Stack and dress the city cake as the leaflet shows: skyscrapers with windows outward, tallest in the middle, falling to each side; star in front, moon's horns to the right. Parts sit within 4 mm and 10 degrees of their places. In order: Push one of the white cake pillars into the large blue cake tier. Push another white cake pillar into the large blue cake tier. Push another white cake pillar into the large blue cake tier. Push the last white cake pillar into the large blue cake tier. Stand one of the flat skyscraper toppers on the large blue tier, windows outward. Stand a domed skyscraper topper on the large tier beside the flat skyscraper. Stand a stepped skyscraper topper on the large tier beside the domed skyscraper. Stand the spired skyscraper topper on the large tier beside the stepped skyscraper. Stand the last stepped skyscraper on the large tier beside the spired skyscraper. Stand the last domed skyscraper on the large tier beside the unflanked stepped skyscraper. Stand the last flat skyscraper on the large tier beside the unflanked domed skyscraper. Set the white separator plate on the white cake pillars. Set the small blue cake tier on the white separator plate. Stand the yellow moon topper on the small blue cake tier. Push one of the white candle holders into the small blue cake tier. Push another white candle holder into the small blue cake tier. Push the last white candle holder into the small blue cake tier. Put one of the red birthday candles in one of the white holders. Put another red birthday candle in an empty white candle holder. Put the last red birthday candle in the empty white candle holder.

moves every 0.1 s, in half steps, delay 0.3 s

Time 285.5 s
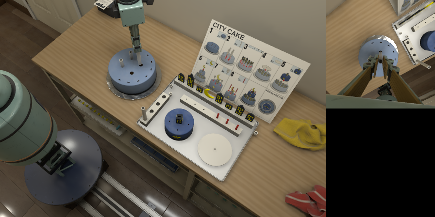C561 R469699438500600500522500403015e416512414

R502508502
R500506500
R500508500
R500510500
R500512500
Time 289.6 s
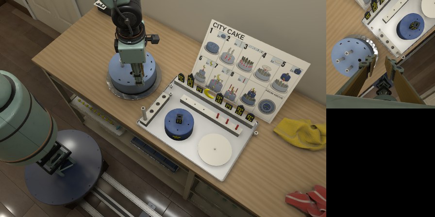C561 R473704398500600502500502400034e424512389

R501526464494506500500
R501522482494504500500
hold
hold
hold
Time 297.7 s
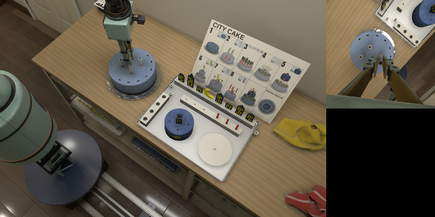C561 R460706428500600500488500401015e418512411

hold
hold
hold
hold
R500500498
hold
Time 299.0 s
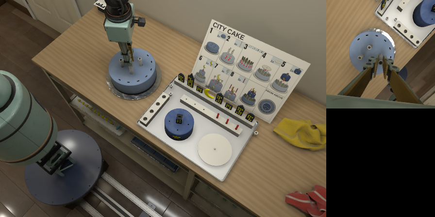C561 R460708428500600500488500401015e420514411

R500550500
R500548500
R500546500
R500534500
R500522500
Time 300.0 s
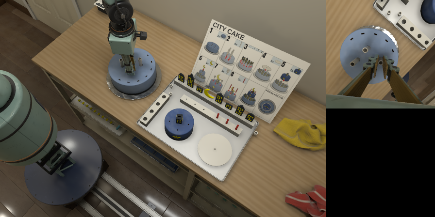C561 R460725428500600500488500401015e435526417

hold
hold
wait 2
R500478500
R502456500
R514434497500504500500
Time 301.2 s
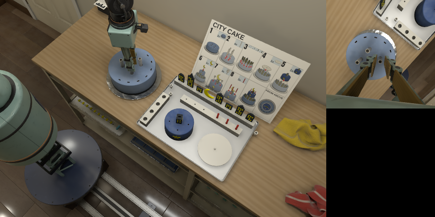C561 R464713427500600500485500401028e426517412

R631484469498526498500
R633494469498526498500
R633506469498526496500
R633516467498526494500
R629532469500524494500
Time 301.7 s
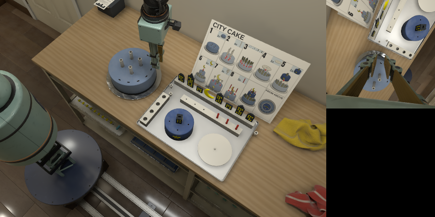C561 R494702420498600500466500406023e432519402

R623550473500524496500
R599574476498520494500
R569592485498514494500
R534590491
R514574497
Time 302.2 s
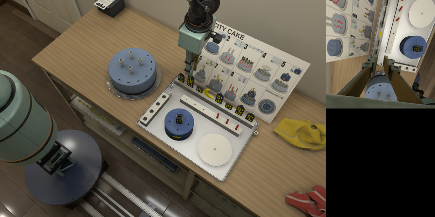C561 R528707412497600501445499416021e452536397

R502550500500500492500
R500530502
R498514500
hold
hold
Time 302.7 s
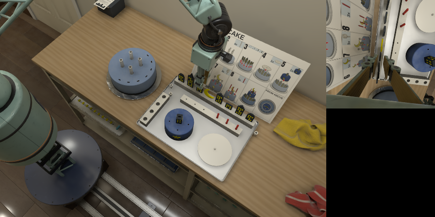C561 R537727410498600500440499420021e465551398

hold
R502516500
R502530502
R502538502
R500534500
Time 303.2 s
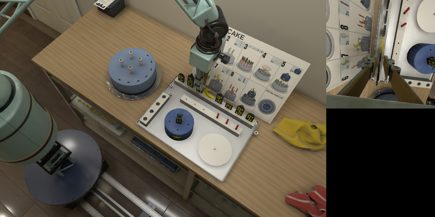C561 R537728410500600500440500420021e465551398

R500526500
R500518500
R500506500
hold
hold
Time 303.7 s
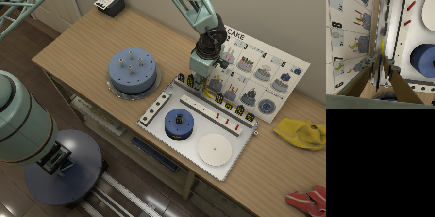C561 R537737410500600500440500420021e469557399

R500500500500500500486
hold
hold
hold
hold
hold
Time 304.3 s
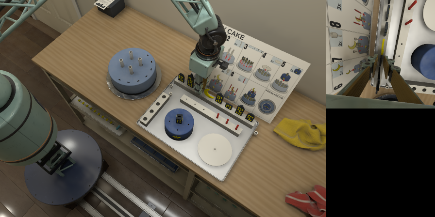C561 R537738410500600500440500420016e469557399

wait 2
R500480500
R500456500
R498422500
R498402500
R492382502
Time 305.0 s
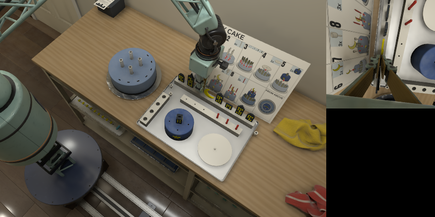C561 R537737410500600500440500420004e468556398

R480376501
R448388506500498502500
R414408509
R385440512500498502500
R371466511500498504500
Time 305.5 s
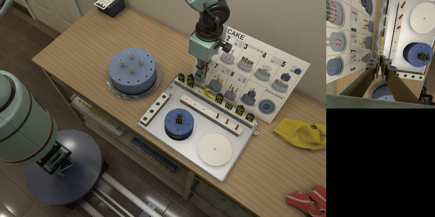C561 R535710410501600500440501420004e455539397

R363490513500496504500
R363504513
R363516513500496506500
R365524513
R365532513500498506500
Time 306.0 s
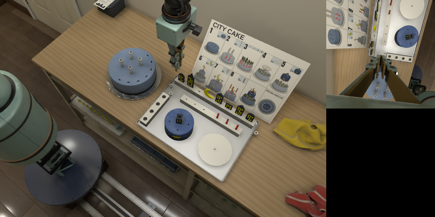C561 R506696413503600501442502419004e432519397

R367538513500496506500
R377544511
R392546510502498506500
R416544507
R440540506502498504500
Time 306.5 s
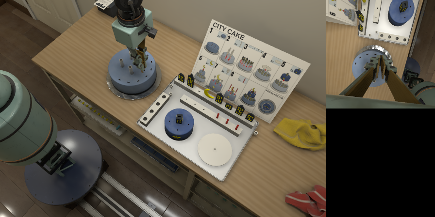C561 R471702416503600500444502417004e420511401

R466530503
R484520499
R496510500500500504500
hold
hold
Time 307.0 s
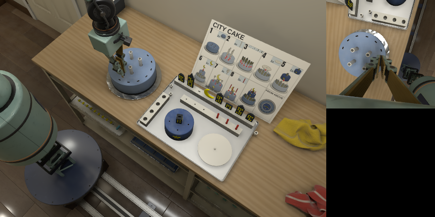C561 R451713418502600501445502416004e422514407

hold
hold
R496502500
R492504500
R490506502
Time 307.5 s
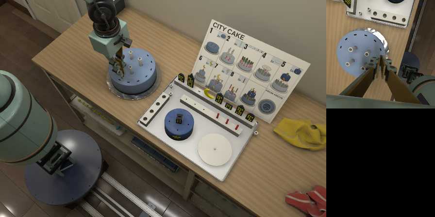C561 R451714418500600501445501416004e424515408

R490506502
R490506502
R490506500
R494508500
R498510500
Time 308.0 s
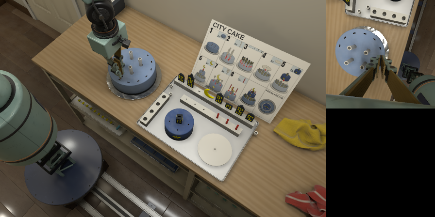C561 R449715418500600501445501416004e424515408

R500512500
R498512500
R500510500
R500510500
R500512500
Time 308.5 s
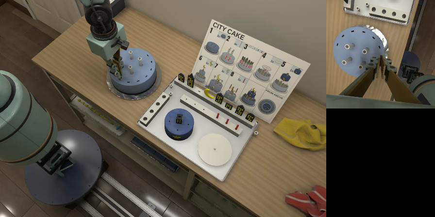C561 R447717418500600501445501416004e426517410

R500512500
R500512500
R500510500
R500512500
R500508500
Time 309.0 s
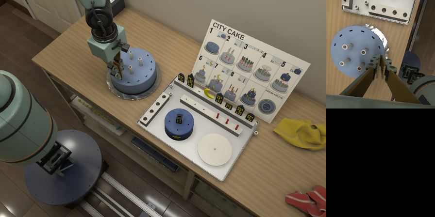C561 R447721418500600501445501416004e429519411

R500504500
hold
hold
hold
R500500500500500500510
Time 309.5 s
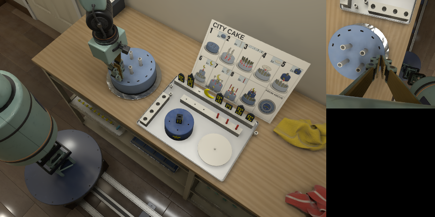C561 R447723418500600501445501416004e432521412

hold
hold
hold
hold
hold
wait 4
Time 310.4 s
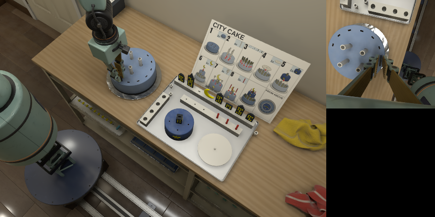C561 R447723418500600501445501416016e432521412

R500478500
R504456500
R524434501
R554434504
R592452508500502502500
R622476511500504502505
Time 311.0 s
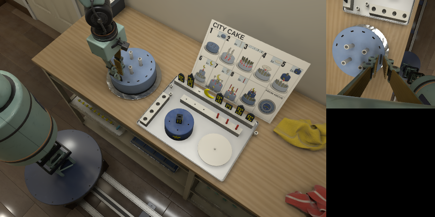C561 R448717418501600501445501416016e427518410

R640502513498504500500
R642518513498504500500
R638530515500504498500
R638540513500504496500
R630542511500504494500
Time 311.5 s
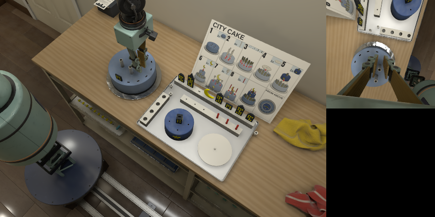C561 R476709421499600501443500418021e426516405

R620544511500504494500
R596540510
R572532507
R544522504
R526516503500502494500
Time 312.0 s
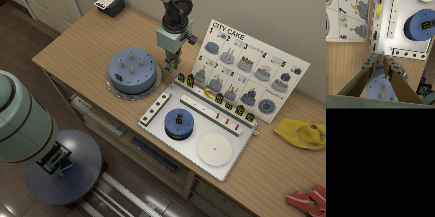C561 R509718424497600500441498420021e447533407

hold
R504504502
hold
hold
R500522500
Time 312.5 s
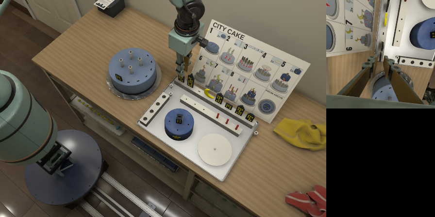C561 R517723425499600500440499420021e454541408

R498544500
R500562500
R500560500
R500544500
R500528500
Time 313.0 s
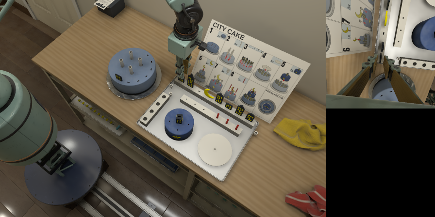C561 R517729425499600500440500420021e456543408

R500510500
R500504500
hold
R500500500500500498486
hold
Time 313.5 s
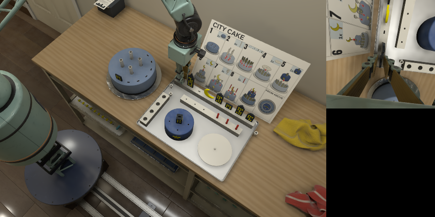C561 R517738425499600500440500420021e462550410

hold
hold
hold
hold
R500478500
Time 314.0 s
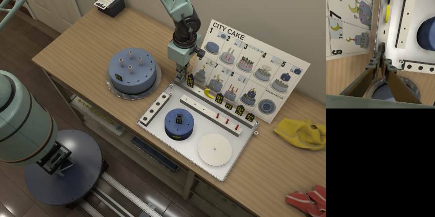C561 R517738425500600500440500420005e461550410

R500454500
R496428498500498500500
R486420497500496502500
R454416494500488502500
R418424489500478502500
R393442484500470500500
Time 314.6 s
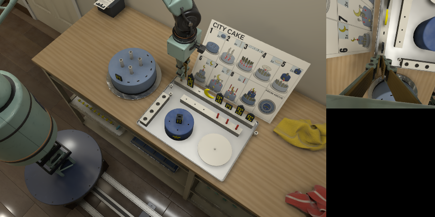C561 R517729425501600500440501420004e457544409

R381458481498468502500
R373472481498466504500
R373482481498466506500
R377496481500466506500
R387506484500470506500
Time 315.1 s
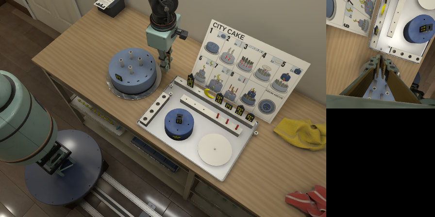C561 R496711421503600501458502409004e438524405

R408516486498476506500
R434520489498482506500
R462522495500490506500
R482520497500496504500
R496512500
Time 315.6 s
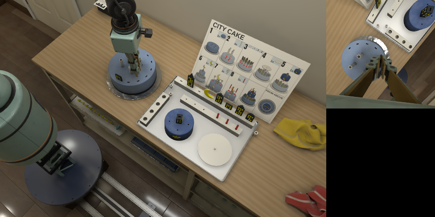C561 R466710417503600501484501401004e425515404

R498506500498500504500
hold
hold
hold
hold
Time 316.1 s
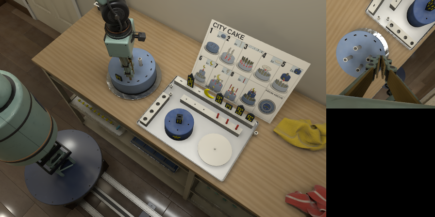C561 R461714416501600500489500401004e427517406

hold
R494502498
R490504498
R490506496
R492506496
R490506496
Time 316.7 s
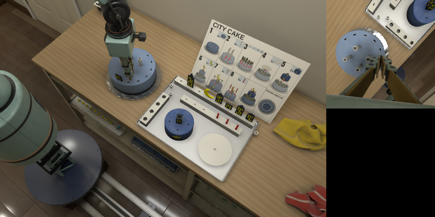C561 R460714416500600500489500401004e428517406

R492508498
R496510500
R502512500
R502512500
R500512500
